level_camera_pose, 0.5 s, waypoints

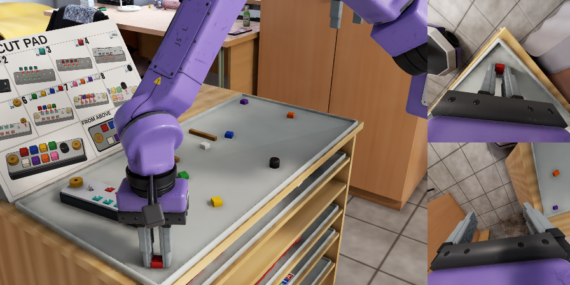R 370 242 1282, 0 100 0, -77 0 -63, 94. L -87 449 543, 0 100 0, -100 0 5, 17. Base. Camera 469, 0 43 90, 100 1 0
R593560570500600500423500437094 L478612386500600500400500505017 B500500500

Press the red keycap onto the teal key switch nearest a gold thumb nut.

L475596392500600500404500471000
